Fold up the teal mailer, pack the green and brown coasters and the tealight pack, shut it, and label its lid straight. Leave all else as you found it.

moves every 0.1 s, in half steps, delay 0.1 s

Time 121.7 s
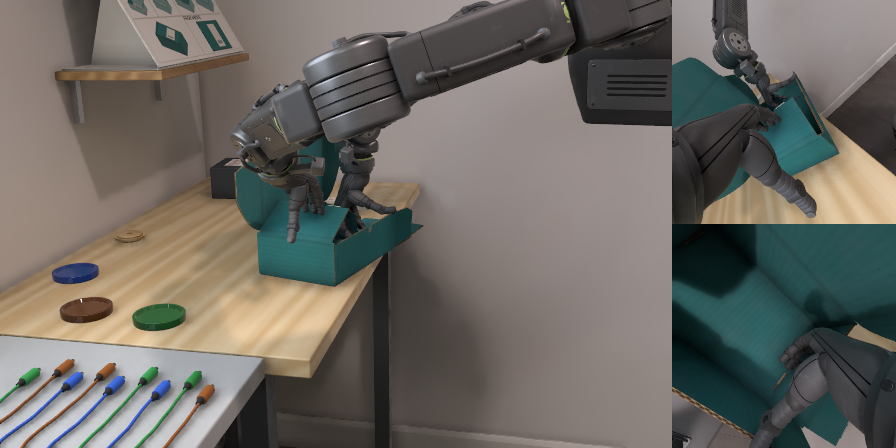C516 R512606591551581471429558540081t512468589i516564604m503562605r490565603l476561592e565520624 L486587543505599514467515407081t513520598i518406602m504403601r490404599l476406582e505526453

L498508521529500492500t500494503i500510502m499512502r500512501l500509505
L495508520528500490500t500493504i500506501m500510501r500511500l501507504
L495506520528500490500t500492503i500504500m500505500r500505500l501507503e513538511
L497506520526500490500t500489503i500503500m500505500r500504500l500502501
L498506515517498495500t500489502i500503500m500504500l500503501
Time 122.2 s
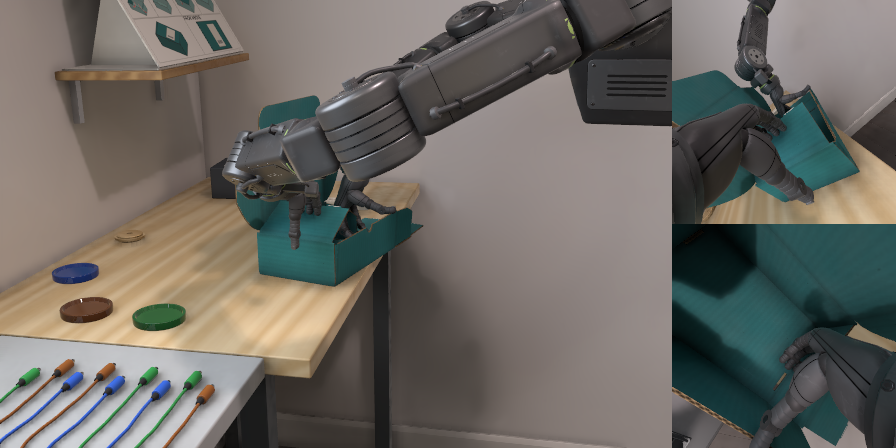C516 R512606591551581471429558540081t512468589i516564604m503562605r490565603l476561592e565520624 L486588548513593535469538413078t513511603i518422606m504420605r490422602l477420590e509535454

L498504509510498497500
Lt500495500
L499502504500500500500t500497500
L502508508496500501500i499498500
L505514511492500502500t500489501i499505500m500504500
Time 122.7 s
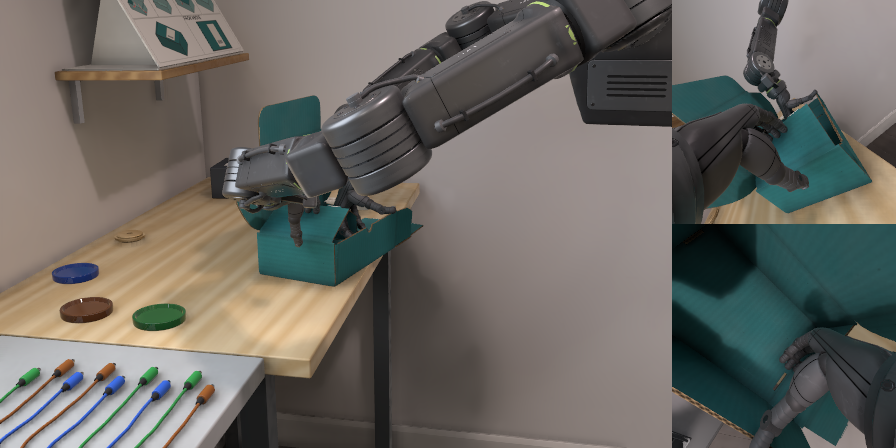C516 R512606591551581471429558540081t512468589i516564604m503562605r490565603l476561592e565520624 L486588550515589543470546416062t513499605i518425606m503424605r490424602l477423591e510539455

L506520513488500503500t501473498i499514499m500508499
L506522513489500505500t503458491i499523497m500512498
L503522512487502506500t500509499i500497500m500497500
L506522515488502503500t500516499i501488500
L506518515t500521499i501483500
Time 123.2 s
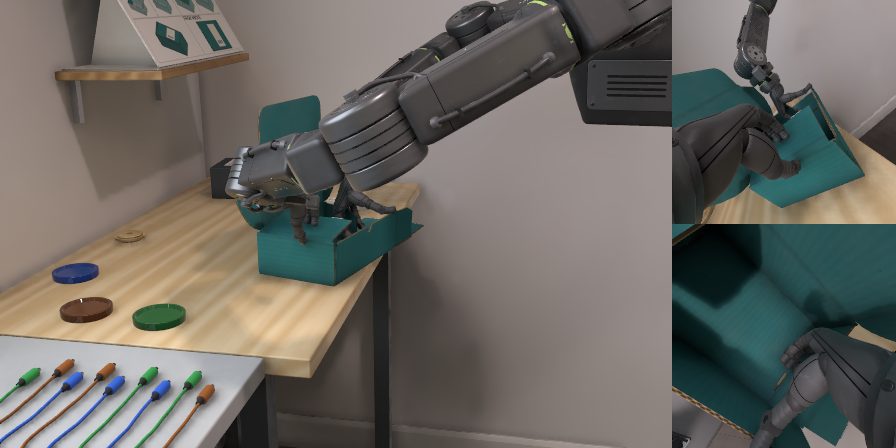C516 R512606591551581471429558540081t512468589i515564604m503562605r490566603l476561592e565520624 L486591551513592537469539413034t512482604i517438605m503433604r490424602l477423591e509538457

L505510509496500501500t500510499i501489499
Lt500501500i500498500m500498500
L500502500i500503500
Lt500497500
L499502502498502501500t500496500m500503500r500503500l500506501
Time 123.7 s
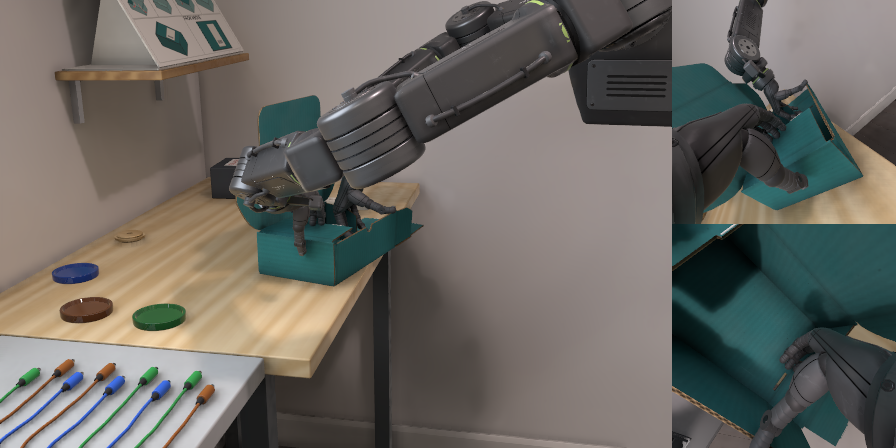C516 R512606591551581471429558540081t512468589i516564604m503562605r490566603l476561592e565520624 L487594552512593534468536412063t513499604i518422605m503424605r490424602l477423591e509538459

L499508504492506502500t500494500i500506500m500505500r500505500l500508501
L498514507485510506500t500493500i500506500r500505500
L496520507481514507500t500494500i500506500r500505500l500505500
L495522506479514508500t500495500i500506500m500505500r500505500l500505500
L495520504481516507500t500501500r500505500l500505500
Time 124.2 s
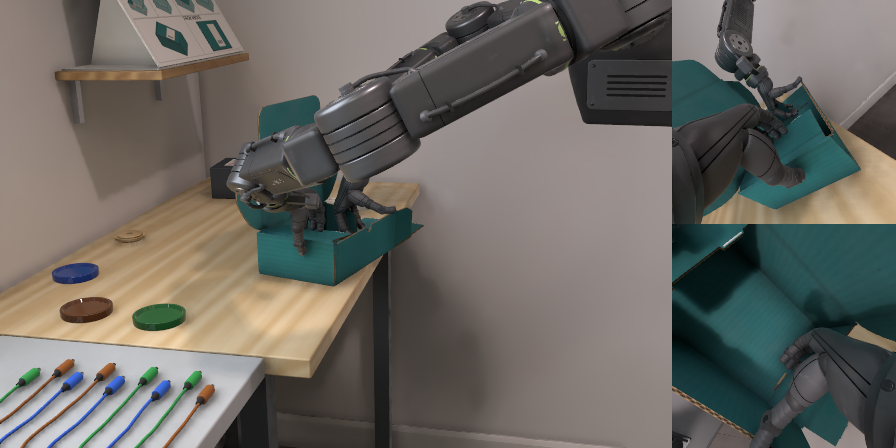C516 R512606591551581471429558540081t512468589i516564604m503562605r490566603l476561592e565520624 L487595553511596527463529412052t513492604i518429605m503427605r490429602l477431592e508537463

L496518501484514509500t500492500m500501501l500499500
L494516502488514508500t500492500
L494516500488514508500t500491500i500504500m500501500l500498500
L496516499489512505500i500506500m500502500r500502500l500501500
L496516499489512505500i500506500m500503500l500502500
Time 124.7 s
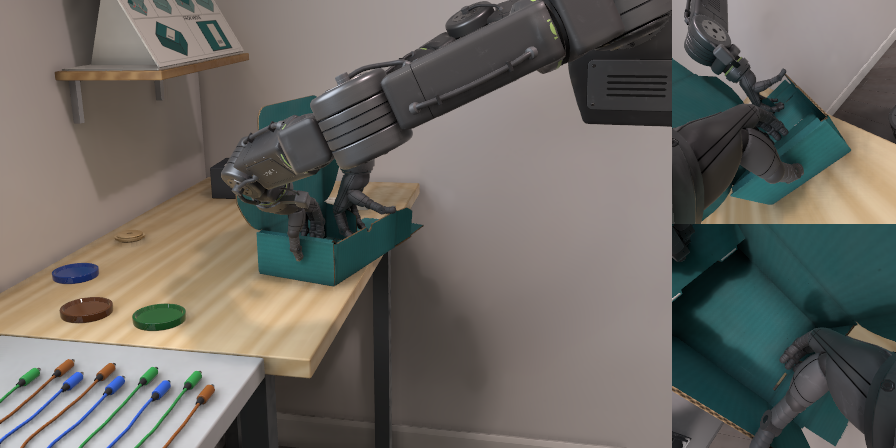C516 R512606591551581471429558540081t512468589i516564604m503562605r490566603l476561592e565520624 L486599553508598516452518414044t513487604i518431605m503429605r490434602l477433592e506535470

L495514497491510505500t499495500i500507500m500503500r500501500l500503500
L494514495493506504500t500495499r500501500l500503500
L496512495497504503500t500495499i500506499m500503499l500503500
L496512493t500495499i500506499m500503500l500503500
L496510493502500499500m500503500r500501500
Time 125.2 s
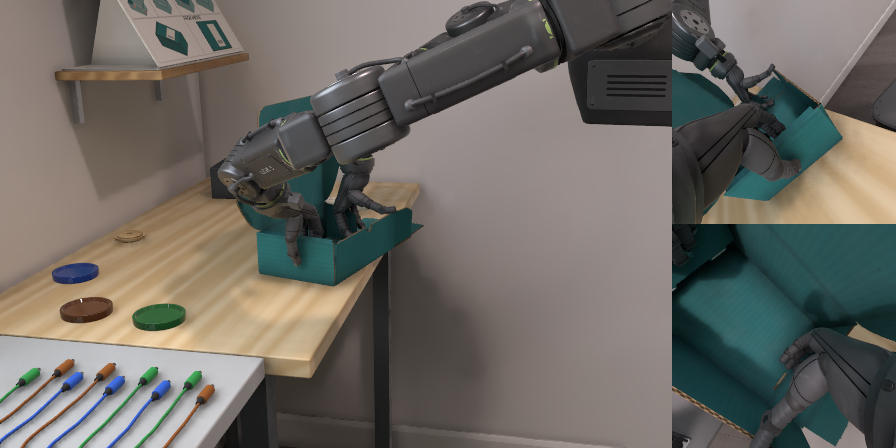C516 R512606591551581471429558540081t512468589i516564604m503562605r490566603l476561592e565520624 L485602551506599508445510417033t513481604i518437605m503433605r490436602l477437592e506535474

L496508493505500496500t500496500i500505500m500503500l500502500
L496504495512500492500t500494499m500503500r500501500l500502500
L496502495518500489500t500493499i500506500m500503500r500501500l500502500e508514498
L496500495521500488500t501492498i499507499m500503500l500503500
L497500497523500487500t501492498i499508498m500504499r500502500l500503500
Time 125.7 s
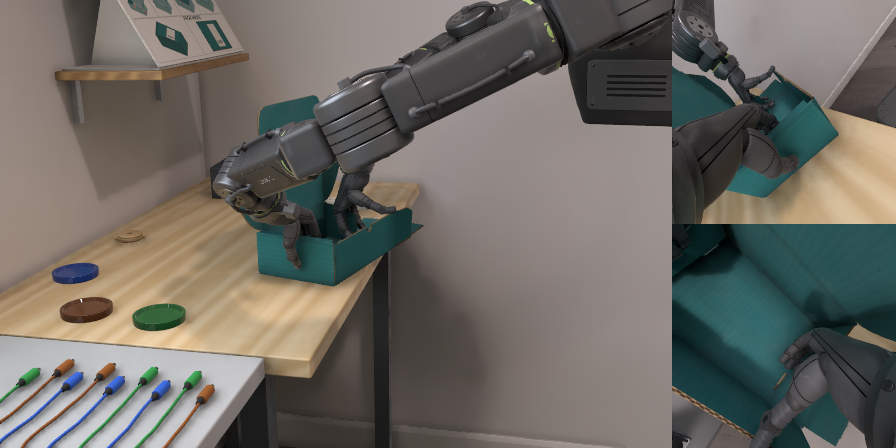C516 R512606591551581471429558540081t512468589i516564604m503562605r490566603l476561592e565520624 L484603550509598515446517418023t513475603i518440605m503438605r490437602l477440592e507537473

L497498497525500486500t501491498i499510498l500503500
L497498497525500486500t501490497m500503499r500502500
L499498496525500487500t501489497i500509498m500503500r500502500
L499498498523500487500t501487496i500508498m500503500r500502500l500502500
L500498500516500491500t501486495i500508498m500503500r500502500
